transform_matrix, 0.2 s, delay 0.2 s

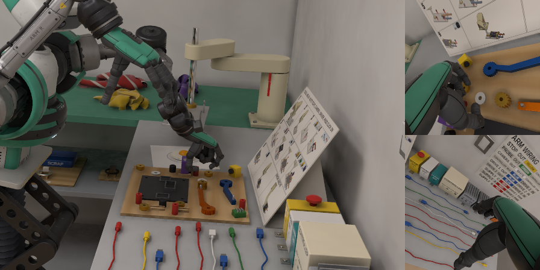R 396 -473 389, 0 0 -100, 100 0 0, 96, tips 15 -12 123, 21 106 124, 4 106 125, -13 107 122, -28 104 102. L 501 121 40, 0 1 -100, -80 -60 -1, 23, tips 17 -21 106, 17 -73 107, 6 -44 75, -10 -40 66, -21 -39 60. Base. Camera 566 -1638 713, -4 95 -31, 99 7 8
right matrix: 0.000 1.000 0.000 0.396 1.000 0.000 -0.001 -0.473 -0.001 0.000 -1.000 0.389; gripper: 0.096; thumb: 0.015 -0.012 0.123; index: 0.021 0.106 0.124; middle: 0.004 0.106 0.125; ring: -0.013 0.107 0.122; little: -0.028 0.104 0.102
left matrix: 0.603 -0.798 0.001 0.501 -0.798 -0.603 0.011 0.121 -0.008 -0.007 -1.000 0.040; gripper: 0.023; thumb: 0.017 -0.021 0.106; index: 0.017 -0.073 0.107; middle: 0.006 -0.044 0.075; ring: -0.010 -0.040 0.066; little: -0.021 -0.039 0.060
base: 0.000 0.000 0.000

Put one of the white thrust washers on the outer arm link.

right matrix: 0.000 1.000 0.000 0.396 1.000 0.000 0.000 -0.473 0.000 0.000 -1.000 0.389
left matrix: 0.601 -0.799 0.002 0.502 -0.799 -0.601 0.002 0.119 0.000 -0.003 -1.000 0.033; index: 0.017 -0.074 0.107; ring: -0.010 -0.040 0.067
